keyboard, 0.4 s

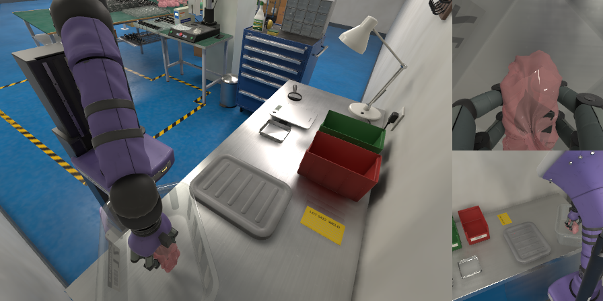R -132 561 203, 0 100 0, 48 0 88, 11, tips 18 -14 145, 18 13 145, -18 14 146, -18 -9 146. Camera 623, 5 69 72, 100 -7 0

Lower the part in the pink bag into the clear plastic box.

> f27 x10 index 0 1 1 middle 0 1 0 ring 0 -1 1
